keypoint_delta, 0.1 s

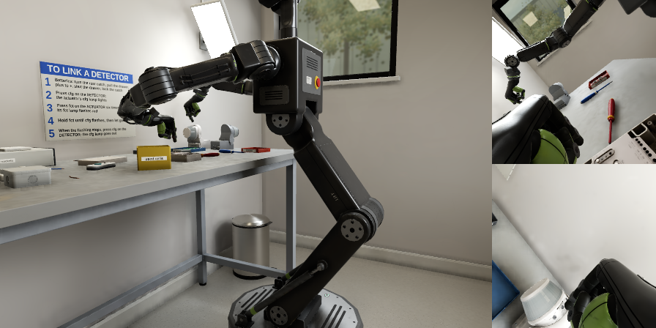R -287 -23 1875, 7 98 20, -94 0 35, 0, tips 21 44 81, 18 47 124, 6 43 74, -10 40 66, -22 38 60. L -286 60 1363, 31 86 41, -50 51 -70, 0, tips 21 -44 80, 18 -47 124, 6 -44 74, -10 -41 66, -22 -39 60. Base. Camera 988, 0 12 99, 100 1 0

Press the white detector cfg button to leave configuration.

R500508499500499501500499501t500500500i500500500m500500501r500500500l500500500 L500500500t500500500i500500500m500500501r500500500l500500500 B500500500
